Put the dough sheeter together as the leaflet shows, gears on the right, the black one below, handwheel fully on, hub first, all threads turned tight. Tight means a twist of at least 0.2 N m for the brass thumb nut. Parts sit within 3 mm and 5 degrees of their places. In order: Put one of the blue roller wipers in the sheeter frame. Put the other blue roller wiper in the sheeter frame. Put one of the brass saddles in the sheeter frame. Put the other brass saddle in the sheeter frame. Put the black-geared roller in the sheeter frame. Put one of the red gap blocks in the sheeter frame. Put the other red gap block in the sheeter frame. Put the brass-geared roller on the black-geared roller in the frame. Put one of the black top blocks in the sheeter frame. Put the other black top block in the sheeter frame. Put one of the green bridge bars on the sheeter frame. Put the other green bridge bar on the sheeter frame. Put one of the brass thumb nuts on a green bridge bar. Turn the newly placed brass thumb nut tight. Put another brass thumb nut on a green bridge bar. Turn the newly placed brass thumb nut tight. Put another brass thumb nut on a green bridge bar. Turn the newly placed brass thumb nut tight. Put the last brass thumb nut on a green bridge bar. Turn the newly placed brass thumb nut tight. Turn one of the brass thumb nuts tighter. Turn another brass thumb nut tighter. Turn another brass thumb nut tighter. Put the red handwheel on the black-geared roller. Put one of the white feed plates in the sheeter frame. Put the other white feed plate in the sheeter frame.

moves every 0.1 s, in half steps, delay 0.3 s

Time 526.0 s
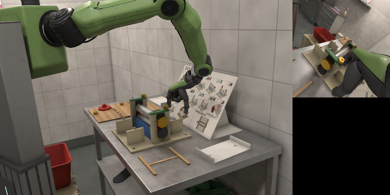C516 R528589513496600507431492572049t515504624i511593624m507544574r490540566e519486461

R474496524497496495500i502507500
R490496529498500490500i500510500
R502494526498504488500i499511500
R515494521498506488500i498509499
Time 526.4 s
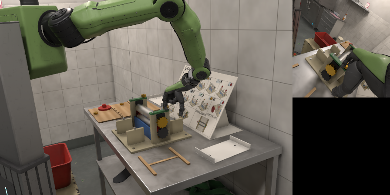C516 R521589511491599507430489570043t515504624i517580626m507544574r490540566e519486461

R523496511498504490500i498503499
R526498497501502494500i497499499
R523498483502502498500i497497500
R517500472503502503500i497494501
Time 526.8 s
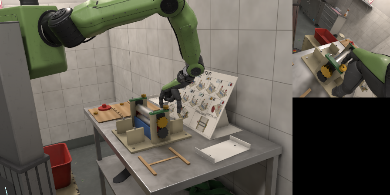C516 R521589516498600505430495571050t515504624i518594625m507544574r490540566e519484464

R505502468502498508500i499492501
R493504469502496512500i502490502
R480504472503494514500i503491501
R463504479501494512500i504492501
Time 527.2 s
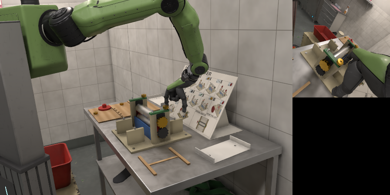C516 R527589515500600506431496572052t515504624i512598624m507544574r490540566e519484463

R457502491499494506500i504499501
R463498510498494500500i503503501
R472496524497496495500i502506500
R488496529498500490500i500510500
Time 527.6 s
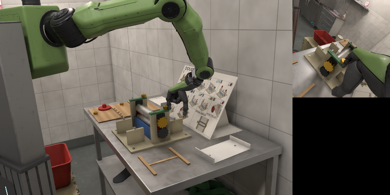C516 R525590510491599507431489571045t515504624i513583625m507544574r490540566e519487460

R502496526498504488500i499511499
R517494521498506488500i497510499
R525494513500504490500i497504499
R526498498501504494500i497500500
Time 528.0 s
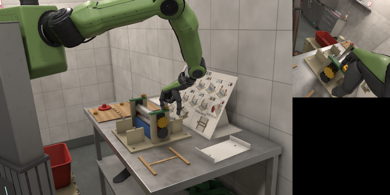C516 R520589514494600506429492570046t515504624i519587626m507544574r490540566e519484463

R523500483i497497500
R515500472503500503500i497495500
R505500468504498507500i499492501
R493502467502496512500i502490501
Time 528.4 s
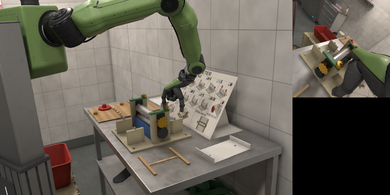C516 R525589517500600505431497572051t515504624i516595625m507544574r490540566e519483464

R479502470501494512500i503491501
R463504479500494510500i504494501
R458502493499494506500
R464496512498496500500i502504501
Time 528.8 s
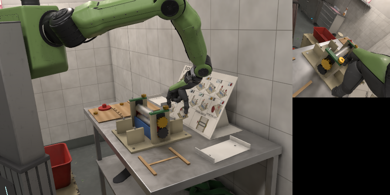C516 R528589512495600507431491572047t515504624i512588625m507544574r490540566e519487460

R476496523497498497500i501506500
R490496529498500490500i500510500
R500494529498502488500i498511499
R506492527498504488500i496510499
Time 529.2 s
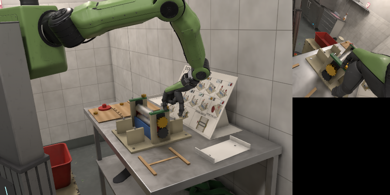C516 R521590511491599506430489570043t515504624i517580626m507544574r490540566e519486462

R503494522498504490500i498503499
R498498511501502494500i498500500
Ri499497500
hold
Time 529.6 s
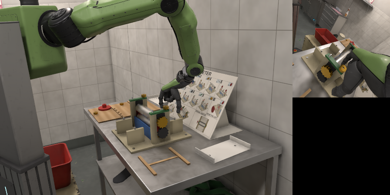C516 R521589518499600504430496571049t515504624i516592625m507544574r490540566e519482466

hold
R498500480500500508500
R496502464501498516500
R499502476502500508500
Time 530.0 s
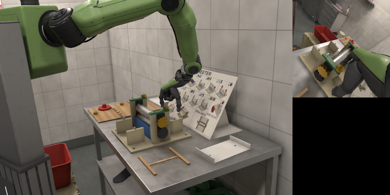C516 R521589519501600505430497571048t515504624i515590625m507544574r490540566e519482466

R504498499499502496500i501497501
R508496509498502492500i501494501
R514496509498502492500
R519496504498502492500i500493500
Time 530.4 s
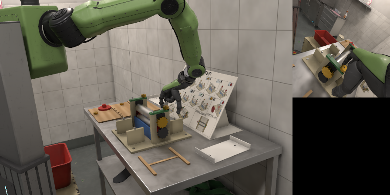C516 R520589515494600505430492571050t515504624i514594625m507544574r490540566e519485463

R523498495
R521500485502502498500i499492501
R517500482502502500500i500489501
R514498491502502498500i501488501
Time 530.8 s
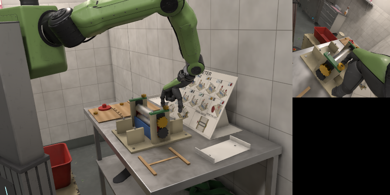C516 R523589517499600504431497572050t515504624i515594625m507544574r490540566e519483465

R509496502499502494500i503488501
R483496518498500492500
R460496523497498497500i500503500
R453500500500494508500i500507500
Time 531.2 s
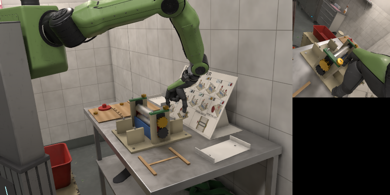C516 R527589515500600505432496573047t515504624i514588625m507544574r490540566e519484464

R457504472504492520500i500509500
R482502465505496515500i500504500
R507500474i500501500
R513498495500502498500
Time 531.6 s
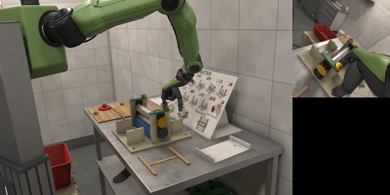C516 R521589519500600503431498572046t515504624i515586626m507544574r490540566e519482466

R508496510496502493500
R511496514498502490500i499496500
R516496509498504492500i498495500
R520496500501504494500i498495500
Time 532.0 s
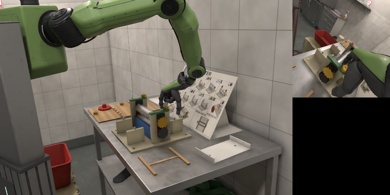C516 R520589515494600505430492571050t515504624i516593625m507544574r490540566e519484463

R522498495i498494500
R520498488i499492500
R517498484i501490501
R514498491500502498500i502490501
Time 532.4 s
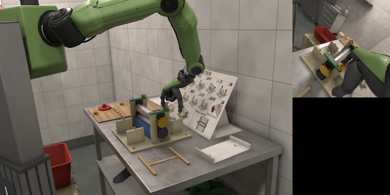C516 R523589517499600504431496572050t515504624i515594625m507544574r490540566e519483464

R509498502498502492500i503490501
R485496515
R460496523i501502500
R453500500500496508500i500506500
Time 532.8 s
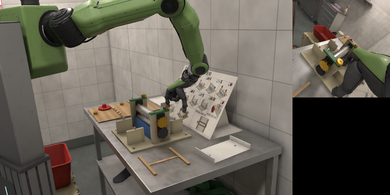C516 R527589516500600505432497573048t515504624i513589625m507544574r490540566e519484464

R457504472502492518500i500506500
R475502470503494514500
hold
R499498496500500502500
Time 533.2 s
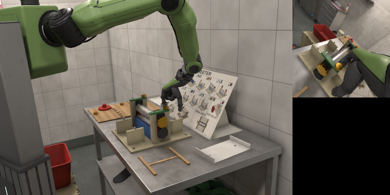C516 R520589518498600504430496572047t515504624i515588625m507544574r490540566e519484464

hold
hold
hold
hold
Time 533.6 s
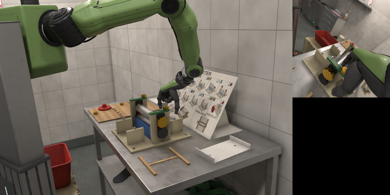C516 R518589515493600505430492571048t515504624i515589625m507544574r490540566e519484463

R506500489
R514500487
R511498496499502496500
R508496509500504492500i500498500
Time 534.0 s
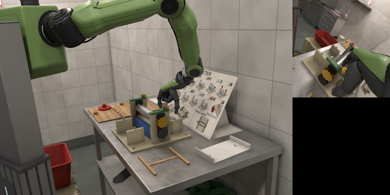C516 R518589515493600505430491571048t515504624i515589625m507544574r490540566e519485463

R511494512500504492500i499496500
R516496509498502492500i499495500
R521498502499502494500i499494501
R522500495
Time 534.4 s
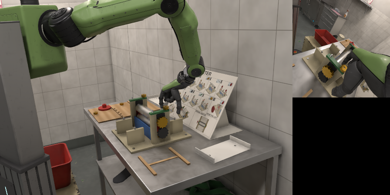C516 R520589515496600505430493571049t515504624i516593625m507544574r490540566e519484463

R520500488502502500500i500491501
R517500482i500490501
R514498489502502498500i501488501
R511498502499502494500i502486501
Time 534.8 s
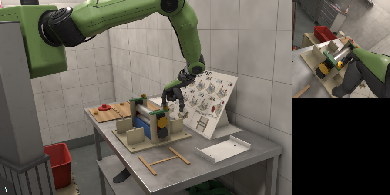C516 R525589517499600504431497572050t515504624i514595625m507544574r490540566e519484464

R487498517497500495500i503490501
R462498522i501502500
R453500500502496508500i500506500
R457502472504492518500i500508500
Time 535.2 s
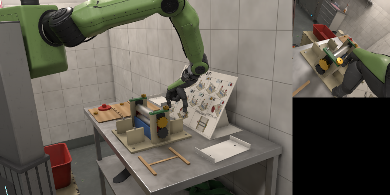C516 R528589516502600504432498573045t515504624i514585625m507544574r490540566e519483464

R482502465503494516500
R507500474i500501500
R511498496500502500500
R508498510499504494500i500497500
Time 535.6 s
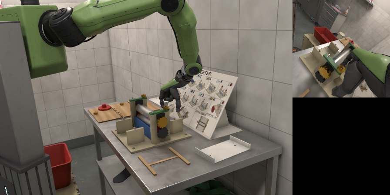C516 R519589516495600505430493571048t515504624i515589626m507544574r490540566e519484463

R511496514498504490500i499495500
R516496509500502492500i499495500
R521496502501502494500i499494500
R523498495
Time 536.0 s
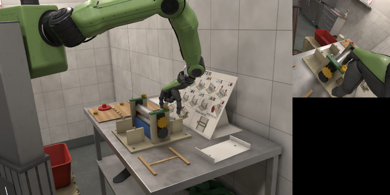C516 R521589515496600504430494572049t515504624i516593625m507544574r490540566e519484464

R520500488i500492500
R517500484502502500500i500489501
R518498490501504496500i500485502
R517498503498504492500i501482502
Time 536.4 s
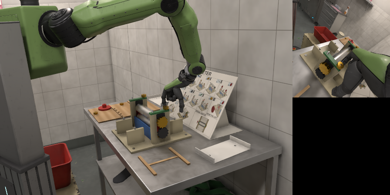C516 R524589516499600504431496572051t515504624i515596624m507544574r490540566e519484464

R491498514499500494500i502487501
R464498524499498496500i501500500
R460496515498498500500i500507500
R469498498499498506500i500509500
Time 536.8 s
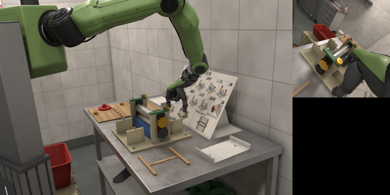C516 R527589516502600504432498573045t515504624i514585625m507544574r490540566e519483464

Ri500506500
R498500490502498502500i500502500
hold
R498498498
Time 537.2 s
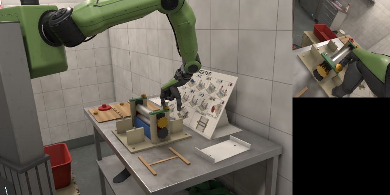C516 R521588519501600503431499573047t515504624i515587626m507544574r490540566e519482466

Rt500505500i500497500
R492498502t500512500i500489500
R488500502500500498500t500512500i500489500
R488500502t500511500i500489500
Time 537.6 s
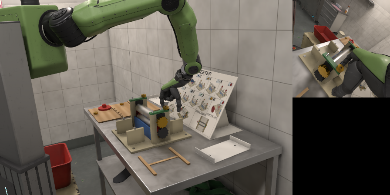C516 R521589518500600504431498572048t515504624i515590626m507544574r490540566e519482466

R486498503500500498500t500501500i500499500
R487498505t501504499i501494499m500500499r500500499
R486496503499500496500t501511498i502487497m500500497r500500497
R486498503t501519497i502480496
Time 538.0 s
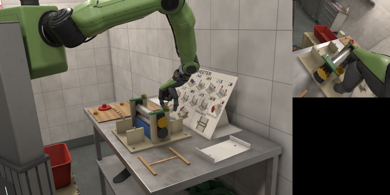C516 R519589520501600504431498572030t515516624i515578626m507544574r490540566e519482467

R486498503t499502501i499500501m500500502r500500501
R492498502502500498500t500498501i500500501m500500502r500500501
Rt500495501i499507502r500500502
Rt500496501m499500501
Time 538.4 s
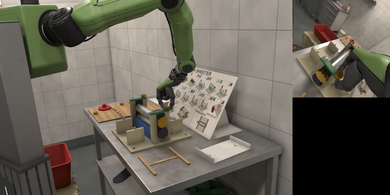C516 R516589521503600503431500572012t516528623i516565623m507544571r490540564e519480468

R497498497500500500500
Rt500505500i500495500
Rt500507500
Rt500507500i500494500
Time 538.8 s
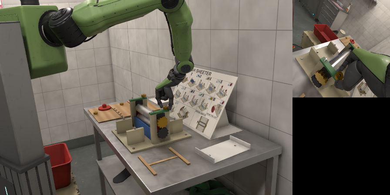C516 R516589522504600503431500572020t515522624i515571626m506544574r490540566e518480468

Rt500501500i500494500
Ri500494500
R497498497t500500499i500493499
Rt500506499i500496499
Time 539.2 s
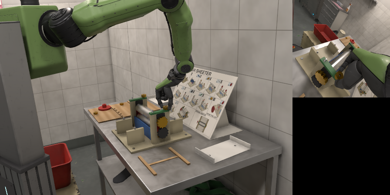C516 R516589522504600503431500572015t515525625i516566626m506544574r490540566e518480468

Rt501513497i501492497m500500498r500500498
Rt501518495i502487495m501500497r500500497
Rt502519495i503485495r500500497
Ri503484495m500500497r500500497
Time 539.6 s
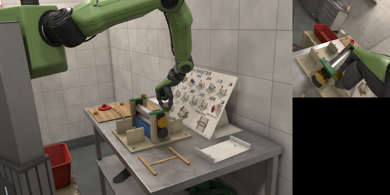C516 R516589522504600503430500572013t515525625i515562626m506544574r490540566e518480468

Rm500500497r500500497
Ri502484494m500500497r500500497
R497498497i502484494m500500497r500500497
Rt503518495i502483494m500500497r500501497
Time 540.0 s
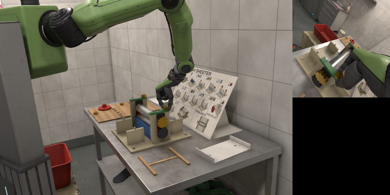C516 R516589522504600503430500572011t514527624i516561626m506544571r490540562e518480468

Rm500500497
Rt503519495m500500497r500501498
hold
Rm500501497r500501499
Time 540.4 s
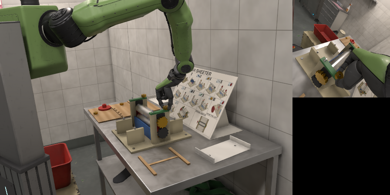C516 R516589522504600503430500572011t514527624i516561625m507544567r490541558e518480468

hold
hold
Rt501509498i502491497m500499502r500499501
Rt500496500i500504500m500499504r500499502
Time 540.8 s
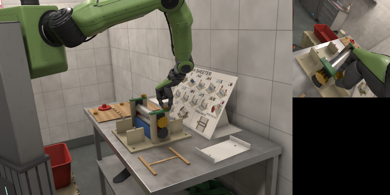C516 R516589522504600503430500572011t514527624i515561625m507545563r490542556e518480468

Rt498496500i501505500r500499503
Rt493498500i506503500m500500503
Rt488502500i512498500m500500502r500500502
Rt486506500i513493500m500500502r500500502
Rt491508500i509492500m500500502
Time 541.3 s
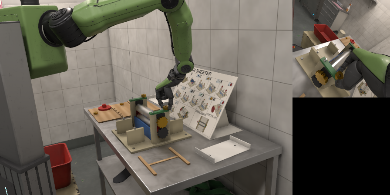C516 R516589522504600503430500572016t513524624i516565625m507544566r490541559e518480468

Rt500511500i500490499
Rt510515499i493485496r500500501
Rt514516497i491482493m500500501
Rt515510499i492487495
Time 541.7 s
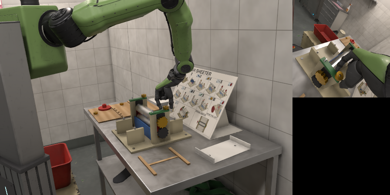C516 R516589522504600503430500572009t499528625i530560626m507544569r490541561e518480468

Rt515509499r500500501
Rt515510498i492487494
Rt516511497i494486493
Rt516513496m500500501
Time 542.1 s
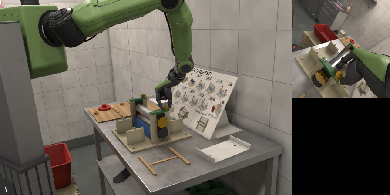C516 R516589522503600503430500572001t502534624i528556626m507544570r490541562e518480468

Rt516513496i494485493
Rt516513496
hold
Rt515515495
